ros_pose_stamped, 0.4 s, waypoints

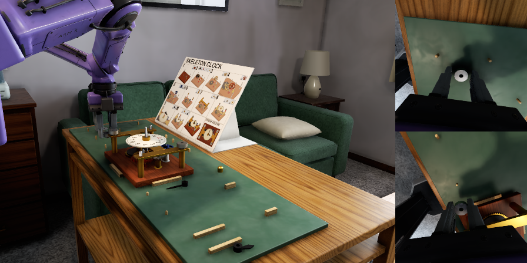R 402 137 867, 0 0 -100, 98 -18 0, 27. L 452 338 826, 0 0 -100, 100 -9 0, 40. Base. Camera 109 -820 1179, 52 80 -30, 84 -54 3
right_pose: {position: {x: 0.4017, y: 0.1374, z: 0.8669}, orientation: {x: 0.767, y: 0.642, z: 0.002, w: 0.000}}
right_gripper: {position: 0.0270}
left_pose: {position: {x: 0.4524, y: 0.3379, z: 0.8263}, orientation: {x: -0.739, y: -0.674, z: 0.002, w: 0.001}}
left_gripper: {position: 0.0395}
base: {forward: 0.0000, left: 0.0000, turn_left: 0.000}

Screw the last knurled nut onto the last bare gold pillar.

right_pose: {position: {x: 0.4020, y: 0.0677, z: 0.9206}, orientation: {x: 0.548, y: 0.836, z: 0.000, w: -0.002}}
right_gripper: {position: 0.0003}
left_pose: {position: {x: 0.4528, y: 0.3372, z: 0.8203}, orientation: {x: -0.739, y: -0.673, z: 0.002, w: 0.000}}
